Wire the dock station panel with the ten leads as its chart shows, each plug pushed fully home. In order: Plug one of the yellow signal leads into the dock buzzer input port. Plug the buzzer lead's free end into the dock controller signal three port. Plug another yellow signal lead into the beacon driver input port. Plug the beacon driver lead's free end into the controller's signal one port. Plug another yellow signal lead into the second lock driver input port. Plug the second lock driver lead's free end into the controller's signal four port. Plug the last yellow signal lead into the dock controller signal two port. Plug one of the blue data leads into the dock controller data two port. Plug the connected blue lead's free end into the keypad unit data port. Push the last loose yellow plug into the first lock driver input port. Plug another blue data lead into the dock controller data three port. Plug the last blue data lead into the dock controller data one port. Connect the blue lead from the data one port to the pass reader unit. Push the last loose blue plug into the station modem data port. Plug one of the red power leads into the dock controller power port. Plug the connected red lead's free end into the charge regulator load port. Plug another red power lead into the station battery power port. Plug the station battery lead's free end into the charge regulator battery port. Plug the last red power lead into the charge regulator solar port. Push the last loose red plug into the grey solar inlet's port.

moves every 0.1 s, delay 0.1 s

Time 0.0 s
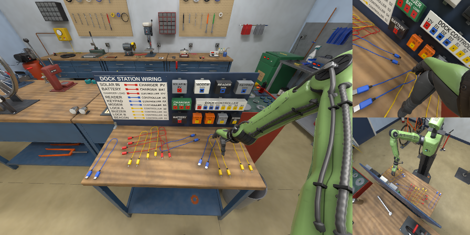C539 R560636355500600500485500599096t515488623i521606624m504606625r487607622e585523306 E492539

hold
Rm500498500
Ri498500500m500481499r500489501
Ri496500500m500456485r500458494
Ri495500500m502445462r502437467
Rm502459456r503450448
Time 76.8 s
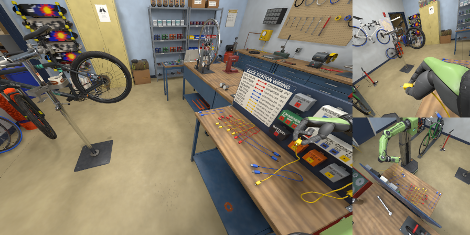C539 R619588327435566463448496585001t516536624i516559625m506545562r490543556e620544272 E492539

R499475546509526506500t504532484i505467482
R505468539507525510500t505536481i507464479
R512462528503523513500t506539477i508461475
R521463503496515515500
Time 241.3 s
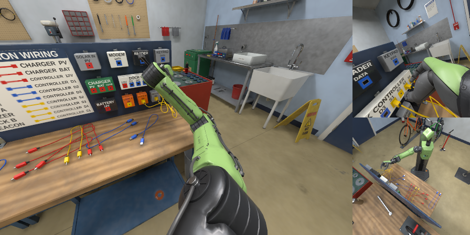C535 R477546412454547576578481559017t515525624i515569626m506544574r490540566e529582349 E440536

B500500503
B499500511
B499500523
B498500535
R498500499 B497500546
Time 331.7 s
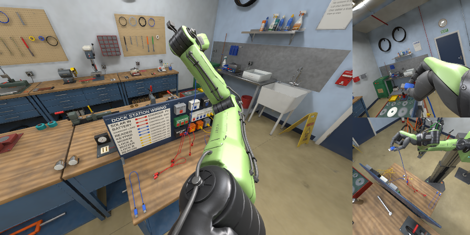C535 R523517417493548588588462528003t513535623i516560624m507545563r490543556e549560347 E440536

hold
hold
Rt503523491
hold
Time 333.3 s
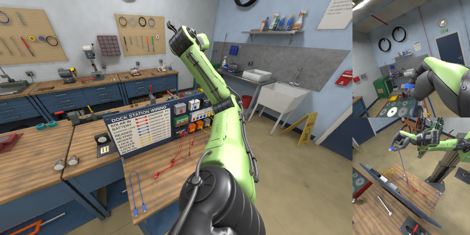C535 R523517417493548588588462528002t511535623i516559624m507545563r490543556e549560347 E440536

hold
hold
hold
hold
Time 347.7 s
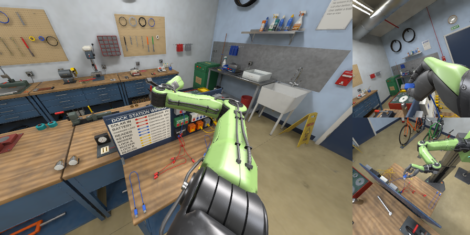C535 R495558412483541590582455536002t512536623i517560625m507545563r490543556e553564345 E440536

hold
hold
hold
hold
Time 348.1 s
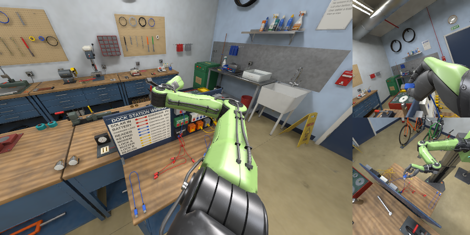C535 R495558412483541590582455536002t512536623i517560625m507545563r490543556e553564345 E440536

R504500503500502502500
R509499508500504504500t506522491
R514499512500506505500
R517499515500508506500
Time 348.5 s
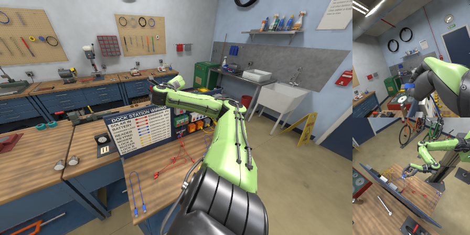C535 R497558415485540590585459532002t512536623i517560625m507545563r490543556e553564346 E440536

R519500515500509507500
R520500515500509507500
R521499514499509506500
R521499513499509506500
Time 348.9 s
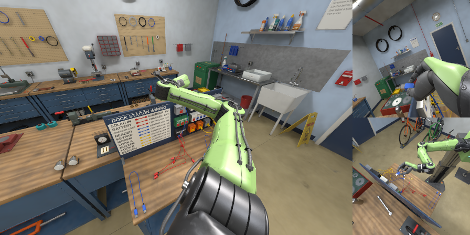C535 R506558422493540592592468521002t512535623i517560625m507545563r490543556e552566346 E440536

R521499513499509506500
R522499513499508505500
R523500512498508505500
R523500510498508505500
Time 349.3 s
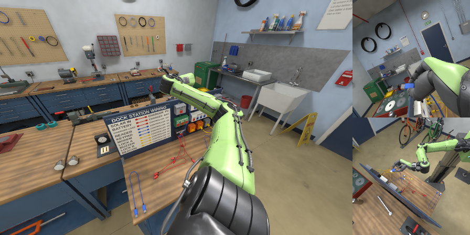C535 R516558428501541591597476509002t512535623i517560625m507545563r490543556e550568346 E440536

R523500509497508505500
R524500509497508505500
R524500508496508505500
R524501507495508504500
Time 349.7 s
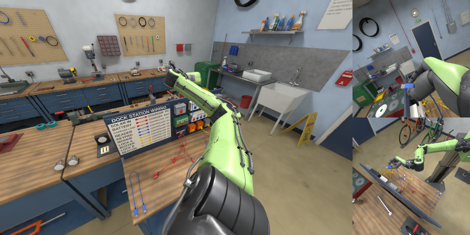C535 R527558433509546588599484498002t512535623i517560625m507545563r490543556e549569347 E440536

R525501507495507504500
R525501506494507505500
R525502505493506505500
R525503504491505505500
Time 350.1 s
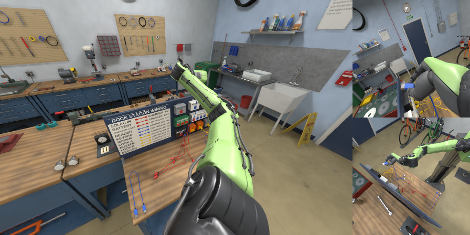C535 R538559436514555582599491489002t512535623i517560625m507545563r490543556e547568347 E440536

R525504502490504505500
R525504501489503505500
R526505500487502505500
R525507498486500505500
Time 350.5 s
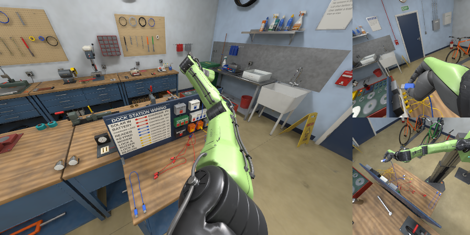C535 R549562437514569571599497484002t512535623i517560625m507545563r490543556e545567348 E440536

R524509496485498506500
R523511495484496508500
R521513493482494509500
R518513492482491509500
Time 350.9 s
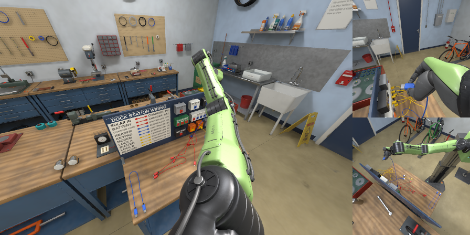C535 R559566435502585553599504489002t512535623i517560625m507545563r490543556e543563349 E440536

R513511492485491507500
R508508494490493505500
R503504496495497503500
Rt507522491
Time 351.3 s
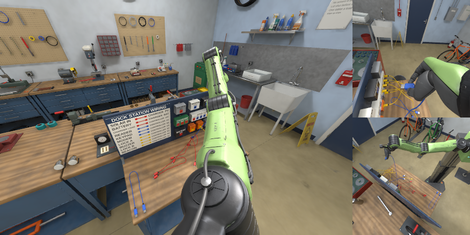C535 R563571431488593535599513499002t512535623i517560625m507545563r490543556e543560349 E440536

R499500500499500499500
hold
hold
hold
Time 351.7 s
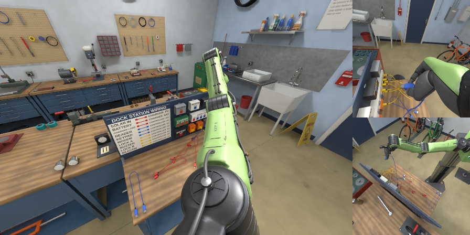C535 R563572431488594533599513499002t514535623i517560625m507545563r490543556e543560349 E440536

hold
hold
R499499499
Rt504522491
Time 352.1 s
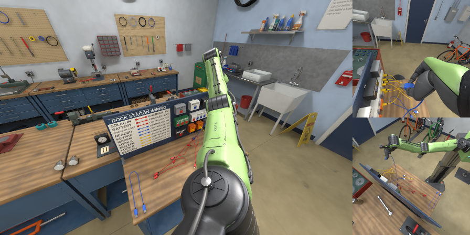C535 R563572431488594533599513499002t514535623i517560625m507545563r490543556e543560349 E440536

hold
hold
hold
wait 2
R493499501501498500500
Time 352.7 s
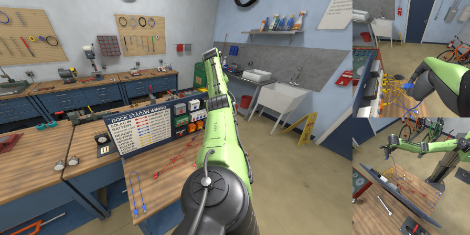C535 R563572431488594533599513499002t514535623i517560625m507545563r490543556e543560349 E440536

R485498503501496499500
R476498504502495498500
R469498505502493498500
R467498505502493498500t503522491
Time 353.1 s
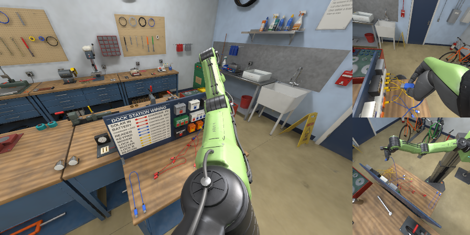C535 R557571432488593534599511504002t514535623i517560625m507545563r490543556e540561350 E440536

R467498504503493498500
R468498503503493498500
R468498502503493499500
R467499502504493499500
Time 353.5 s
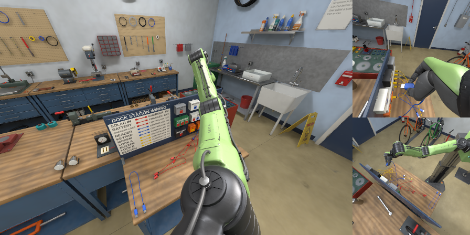C535 R543570434488592537599507515002t513535623i517560625m507545563r490543556e535565351 E440536

R467499501504494498500
R467500500505494499500
R467500499506495499500
R467502498507496499500
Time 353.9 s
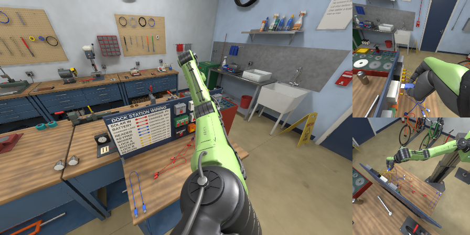C535 R528570435486590541597504524002t512535623i517560625m507545563r490543556e531569351 E440536

R468504497508498499500
R472509495512503499500
R478515493515507500500
R489517492517510500500
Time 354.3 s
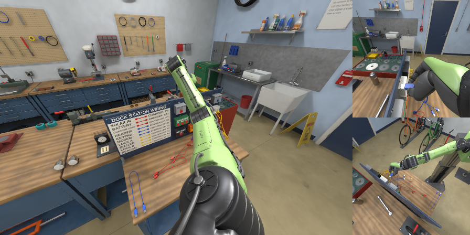C535 R515571434487584553597498526002t512535623i517560625m507545563r490543556e529575351 E440536

R498518492517511501500
R502518491517510502500
R504518491516510502500
R507520491515510503500
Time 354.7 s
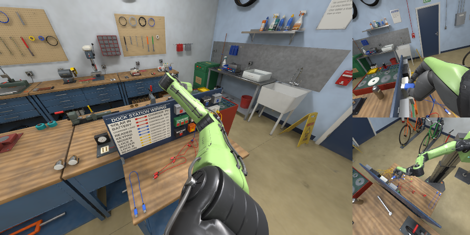C535 R513579431496567574599495510002t512535623i517560625m507545563r490543556e537582347 E440536

R510522492514510503500
R517522496512510503500
R522521501508511503500
R525519505504511503500
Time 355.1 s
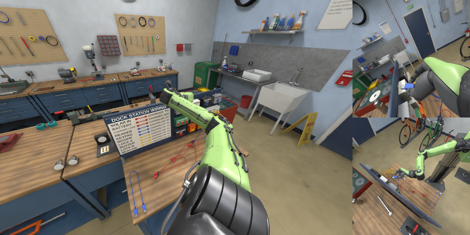C535 R518588429506549587600498494002t512535623i517560625m507545563r490543556e545583345 E440536

R525517507502510502500
R525516507501510502500
R526516507500510502500
R527516506499509502500
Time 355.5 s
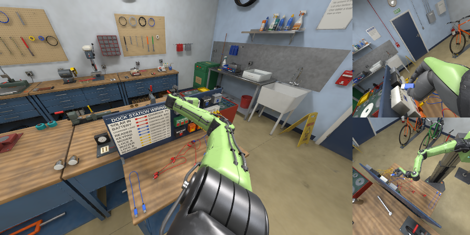C535 R530596431518545587598503479002t512535623i517560625m507545563r490543556e547584344 E440536

R525516505499509502500
R520512504499507502500
R514508502499504501500
R507504500500502500500
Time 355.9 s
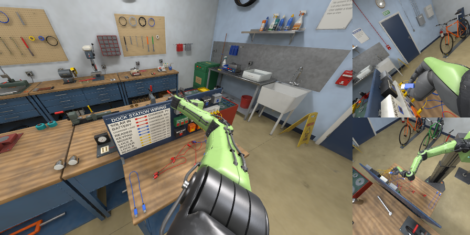C535 R541602434527547584594505467002t512535623i517560625m507545563r490543556e545586344 E440536

hold
hold
hold
hold
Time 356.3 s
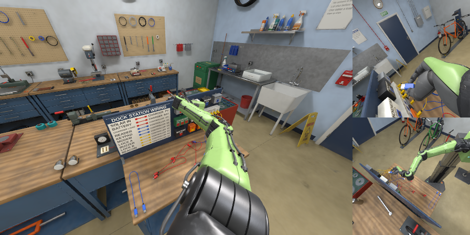C535 R543604434529547583593505465002t512535623i517560625m507545563r490543556e545586344 E440536

R491503496496497499500
R483508492493494497500t506521492
R481511491492492496500
R484512492493493497500
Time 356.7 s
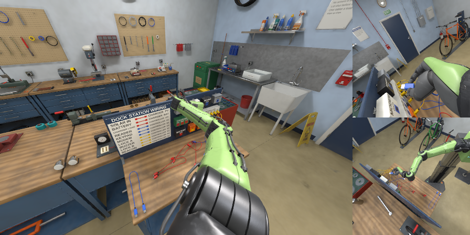C535 R539605432526551582595501469002t512535623i517560625m507545563r490543556e545587343 E440536

R491508495496496498500
hold
R500500500500499500500
hold
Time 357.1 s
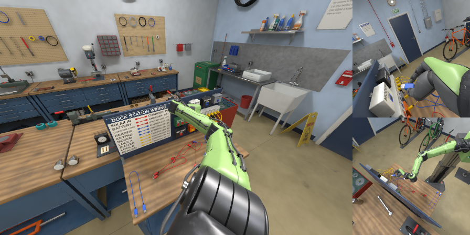C535 R535609430523555580597496475002t513535623i517560625m507545563r490543556e545589342 E440536

hold
hold
hold
hold
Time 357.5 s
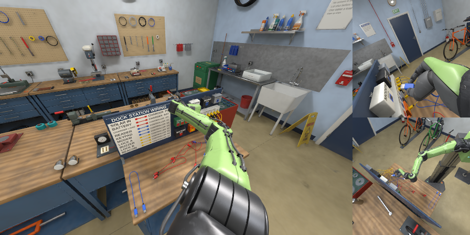C535 R535609430522555580597496476002t513535623i517560625m507545563r490543556e546589342 E440536

hold
hold
hold
hold
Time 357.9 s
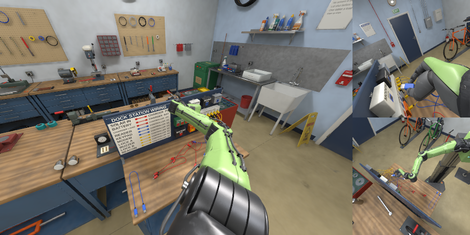C535 R535609430522555580597496476002t513535623i517560625m507545563r490543556e545589342 E440536

hold
hold
B497500497
B485500490
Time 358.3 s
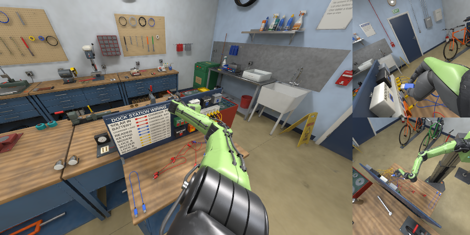C535 R535609430522555580597496476002t513535623i517560625m507545563r490543556e545589342 E440536

B470501479
R506498497 B457501470
B452501467
R505498497 B453501469
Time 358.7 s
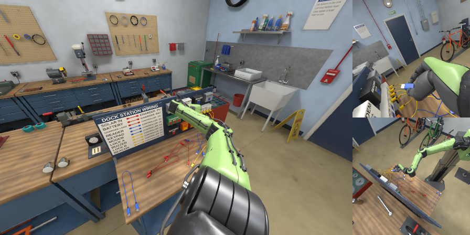C536 R535609430523555580597496475002t513535623i517560625m507545563r490543556e547589341 E440536

R499499499500500500500 B463501474
B478500485
R491501502 B496500492
B514500484
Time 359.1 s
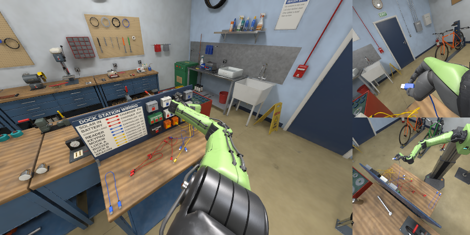C535 R534609431522555580597497476002t513535623i517560625m507545563r490543556e543589344 E440536

B530499466
R499501502 B542498450
B546498445
R501501502 B543498449
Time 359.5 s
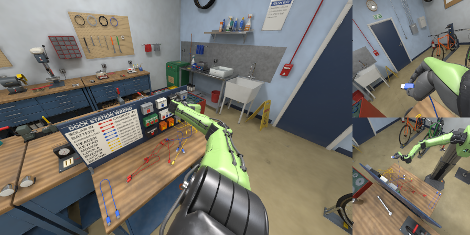C535 R535609431523555580597496475002t513535623i517560625m507545563r490543556e545589343 E440536

B534499459
R501499498 B520500476
hold
R502498496
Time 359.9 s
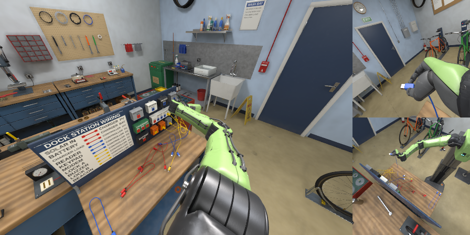C536 R535609430523555580597496475002t513535623i517560625m507545563r490543556e547589341 E440536

hold
hold
hold
R498500501
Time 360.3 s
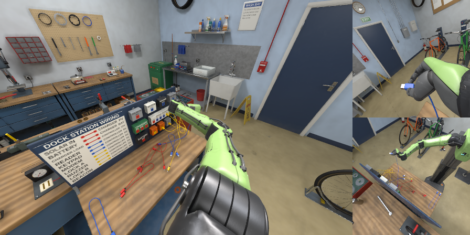C535 R534609431522555580597496476002t513535623i517560625m507545563r490543556e545589343 E440536

hold
hold
hold
hold
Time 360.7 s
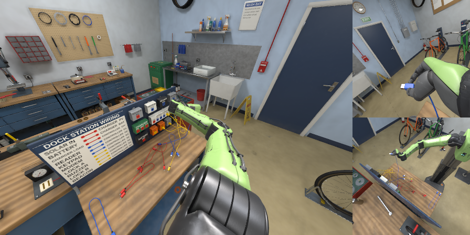C535 R534609430522555580597496476002t513535623i517560625m507545563r490543556e545589343 E440536

hold
hold
hold
hold
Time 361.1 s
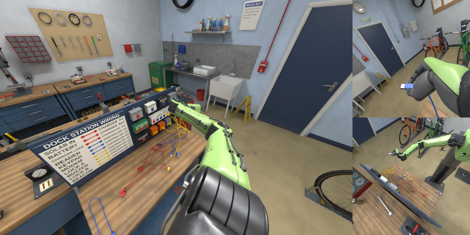C535 R534609430522555580597496476002t513535623i517560625m507545563r490543556e546589342 E440536

R500500499
R499505500e500506500
R499514500e500514500
R500521500e500520500
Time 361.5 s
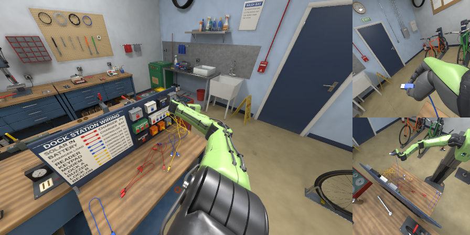C535 R534609430522555580597496476002t513535623i517560625m507545563r490543556e545589343 E440535

R500525500e500522499
R500526500e500524499
R500523500e500522500
R499519500e500521500
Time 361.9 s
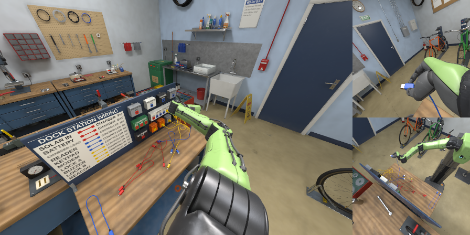C535 R534610430522555580597496476002t513535623i517560625m507545563r490543556e545589342 E440536

R499513500e500517501
hold
Rt504522491
hold
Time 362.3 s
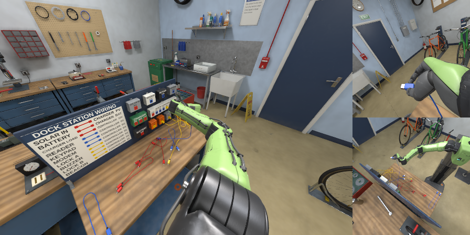C536 R534609430522555580597496476002t513535623i517560625m507545563r490543556e545589342 E440536

hold
hold
hold
hold
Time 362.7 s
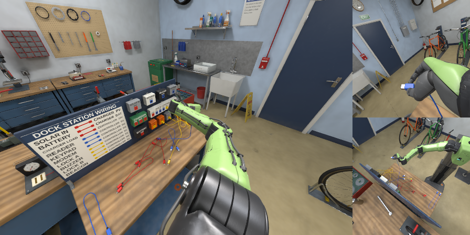C535 R534609430522555580597496476002t512535623i517560625m507545563r490543556e545589343 E440536

hold
hold
hold
hold
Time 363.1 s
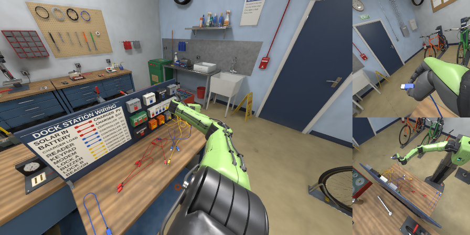C535 R534609430522555580597496476002t512535623i517560625m507545563r490543556e545589343 E440536

hold
hold
R498500500500499500500
R490503504498495501500
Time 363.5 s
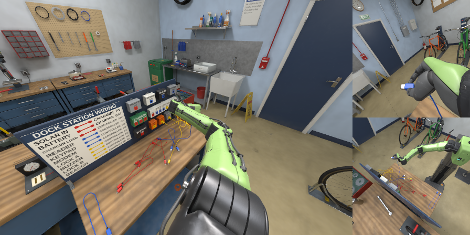C535 R534609430522555580597496476002t512535623i517560625m507545563r490543556e545589342 E440536

R480507509496490502500
R468511514495483503500
R457515518494477503500
R452515518494474502500
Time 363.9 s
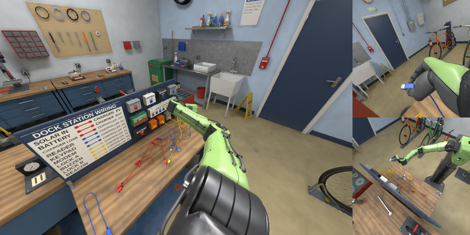C535 R526612434508560580600498491002t512535623i517560625m507545563r490543556e543591342 E440536

R450515516495474501500
R452516514497473499500
R454519513499473498500
R456522513499473497500
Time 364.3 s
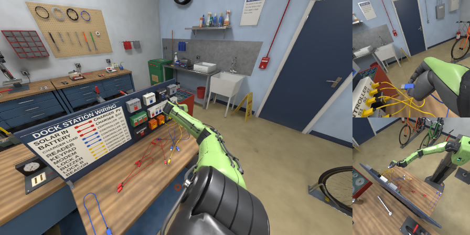C535 R504619441478566572596500530002t512535623i517560625m507545563r490543556e536597342 E440536

R457523515499474496500
R458522518499478498500
R461518520499482499500
R469512516498488500500
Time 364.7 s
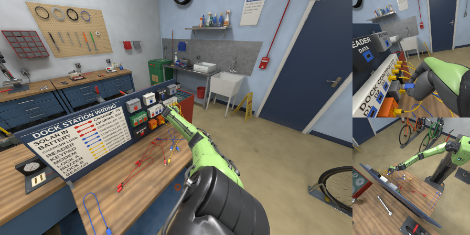C535 R484628447456569558578497562002t512535623i517560625m507545563r490543556e525602341 E440536

R479507510498494501500
R490502504
hold
hold
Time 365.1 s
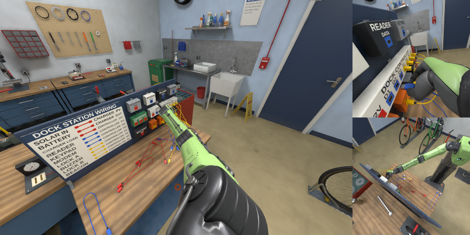C535 R474632452449570551570499571002t512535623i517560625m507545563r490543556e514599342 E440536

hold
R500500500500500500500
R499500500
R497499503496503502500
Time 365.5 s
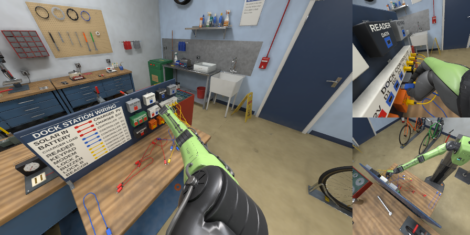C535 R474632452449570551570499571002t512535623i517560625m507545563r490543556e513599342 E440536

R496499506493505504500
R495499506495503504500
R495500504498500502500
R498500503
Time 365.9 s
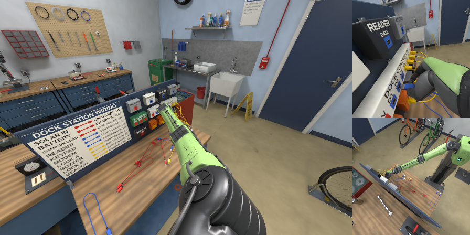C535 R472632454448571549573507568002t512535623i517560625m507545563r490543556e507594344 E440536

R499499502500499501500
R498500502
R497500502501499501500
Rt507521492
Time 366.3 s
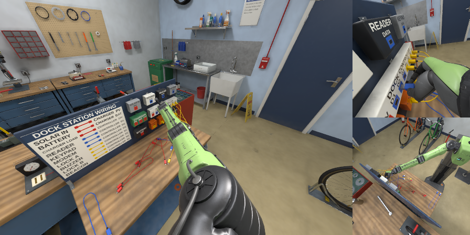C535 R471632455447570548572508569002t511535623i517560625m507545563r490543556e504592345 E440536

hold
hold
hold
R499501500499503503500
